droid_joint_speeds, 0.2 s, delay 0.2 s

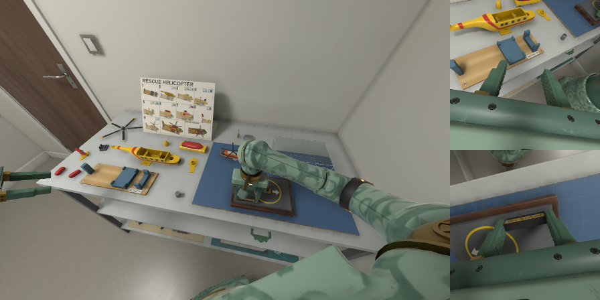R joints 37 38 -47 119 108 -137 139, 362 -186 860, -10 4 -99, 48 88 -1, 63. L joints 48 57 -27 65 144 -99 132, 542 401 990, 28 -77 -58, -94 -35 0, 56. Torso joints 339. Base. Head -19 46. Camera 142 -26 1376, 66 -23 -72, -32 -95 0

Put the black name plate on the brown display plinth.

[-0.03, -0.01, 0.02, -0.03, -0.05, 0.02, -0.05, 0.52, 0.00, 0.00, 0.00, 0.00, 0.00, 0.00, 0.00, 0.49, 0.000, 0.000, 0.000, 0.00, 0.00, 0.00]
